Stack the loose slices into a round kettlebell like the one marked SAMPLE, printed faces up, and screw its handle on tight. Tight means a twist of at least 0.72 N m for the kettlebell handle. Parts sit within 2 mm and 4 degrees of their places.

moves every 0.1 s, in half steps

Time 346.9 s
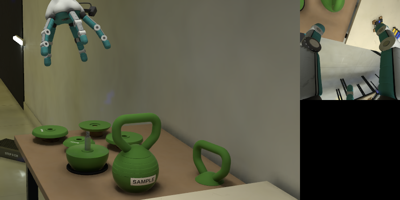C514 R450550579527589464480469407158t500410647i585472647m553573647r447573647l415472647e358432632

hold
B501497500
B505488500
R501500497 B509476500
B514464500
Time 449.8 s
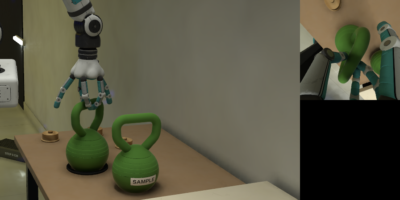C514 R454600636500600500547500412029t500479646i589471645m515516646r502524644l410471645e406456600

R499494498502482499500t500496500m502503500r496502500
R498488496502482499500t500490500i511497494m504508500r488505501l490497494
R498480496500480500500t500488500i513496492m506511499r481507501l487496492
R498470496500478500500t500487500i513496492m506512500r483507502l485495491
R498458496500478500500t500488501i512496491m506511501r485506502l485495490
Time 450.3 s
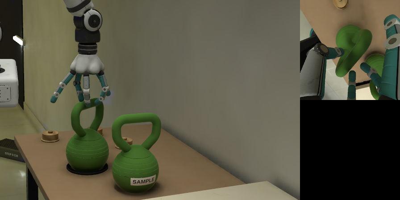C514 R454595636500600500563500422054t500465646i601467638m521528646r484531646l396466637e402454597

R498446495500482500500t500491501i510497493m505508501r490505501l489497491
R495438494500486500500i508497494
R490428493500492500500t500498500i506498495m502503500l496499496
R490428493
R492444493r499500500l496498496
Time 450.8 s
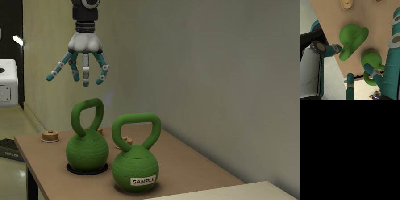C514 R452578635501600501569500428069t500458647i612464630m525534647r476535646l391465633e389452588

R496466495
hold
Rl496499496
R501500497
hold
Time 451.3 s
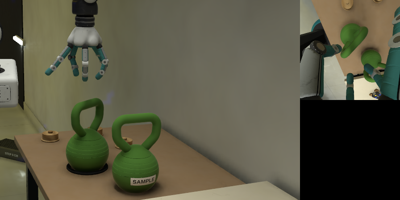C514 R452576635500600500569500428069t500458647i612464629m525534647r475534646l390464632e386452586

hold
hold
hold
hold
hold
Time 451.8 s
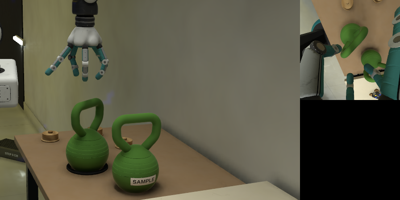C514 R452576634500600500569500428069t500458647i612464629m525534647r475534646l390464632e386452586

hold
hold
hold
hold
hold
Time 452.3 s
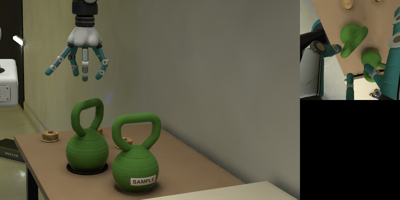C514 R452576634500600500569500428069t500458647i612464629m525534647r475534646l390464632e386452586

done
